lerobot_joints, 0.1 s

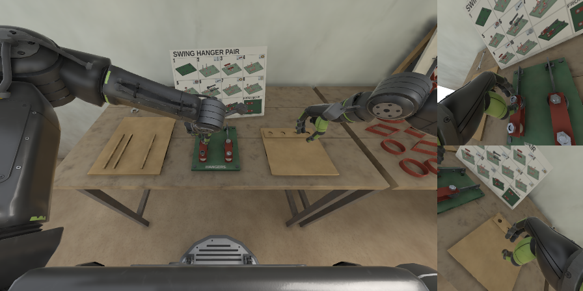R joints 122 77 -112 124 79 -62 36, 435 -288 120, 0 -1 -100, 97 25 -1, 24, tips 15 27 124, 24 66 125, 6 66 125, -10 40 66, -21 39 59. L joints 112 16 -115 111 69 -86 123, 473 54 61, 4 2 -100, -89 -45 -5, 22, tips 15 -28 125, 24 -65 126, 7 -66 126, -10 -40 66, -21 -39 60. Torso joints 329. Base. Head 0 50. Camera 99 -2 463, 64 0 -77, 0 -100 0
{"right_j1.pos": 121.6, "right_j2.pos": 76.7, "right_j3.pos": -112.5, "right_j4.pos": 124.3, "right_j5.pos": 79.3, "right_j6.pos": -62.5, "right_j7.pos": 36.5, "right_grip.pos": 25, "right_thumb_x.pos": 15.4, "right_thumb_y.pos": 27.0, "right_thumb_z.pos": 124.0, "right_index_x.pos": 24.0, "right_index_y.pos": 66.5, "right_index_z.pos": 124.9, "right_middle_x.pos": 6.1, "right_middle_y.pos": 66.3, "right_middle_z.pos": 125.0, "right_ring_x.pos": -9.8, "right_ring_y.pos": 40.4, "right_ring_z.pos": 66.0, "right_little_x.pos": -21.0, "right_little_y.pos": 39.2, "right_little_z.pos": 59.2, "left_j1.pos": 112.2, "left_j2.pos": 15.6, "left_j3.pos": -114.9, "left_j4.pos": 110.6, "left_j5.pos": 69.0, "left_j6.pos": -85.5, "left_j7.pos": 123.1, "left_grip.pos": 23, "left_thumb_x.pos": 15.2, "left_thumb_y.pos": -28.1, "left_thumb_z.pos": 124.5, "left_index_x.pos": 23.5, "left_index_y.pos": -65.4, "left_index_z.pos": 125.5, "left_middle_x.pos": 6.6, "left_middle_y.pos": -65.8, "left_middle_z.pos": 125.6, "left_ring_x.pos": -9.8, "left_ring_y.pos": -40.2, "left_ring_z.pos": 65.8, "left_little_x.pos": -21.5, "left_little_y.pos": -38.9, "left_little_z.pos": 59.9, "t1.pos": 329.0, "forward.pos": 0.0, "left.pos": 0.0, "turn_left.pos": 0.0, "pan.pos": 0.0, "tilt.pos": 49.9}

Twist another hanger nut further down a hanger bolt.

{"right_j1.pos": 121.5, "right_j2.pos": 76.8, "right_j3.pos": -112.5, "right_j4.pos": 124.4, "right_j5.pos": 79.2, "right_j6.pos": -62.5, "right_j7.pos": 36.5, "right_grip.pos": 25, "right_thumb_x.pos": 15.4, "right_thumb_y.pos": 26.6, "right_thumb_z.pos": 124.0, "right_index_x.pos": 24.0, "right_index_y.pos": 66.4, "right_index_z.pos": 124.9, "right_middle_x.pos": 6.9, "right_middle_y.pos": 66.8, "right_middle_z.pos": 125.2, "right_ring_x.pos": -9.8, "right_ring_y.pos": 40.6, "right_ring_z.pos": 66.0, "right_little_x.pos": -21.5, "right_little_y.pos": 39.3, "right_little_z.pos": 58.6, "left_j1.pos": 111.4, "left_j2.pos": 15.3, "left_j3.pos": -115.2, "left_j4.pos": 110.4, "left_j5.pos": 68.3, "left_j6.pos": -85.3, "left_j7.pos": 123.6, "left_grip.pos": 14, "left_thumb_x.pos": 15.3, "left_thumb_y.pos": -33.1, "left_thumb_z.pos": 124.5, "left_index_x.pos": 23.5, "left_index_y.pos": -60.4, "left_index_z.pos": 125.5, "left_middle_x.pos": 6.6, "left_middle_y.pos": -59.8, "left_middle_z.pos": 125.6, "left_ring_x.pos": -9.8, "left_ring_y.pos": -40.2, "left_ring_z.pos": 65.6, "left_little_x.pos": -21.3, "left_little_y.pos": -38.9, "left_little_z.pos": 60.0, "t1.pos": 329.0, "forward.pos": -0.1, "left.pos": 0.1, "turn_left.pos": 0.0, "pan.pos": -0.1, "tilt.pos": 49.9}
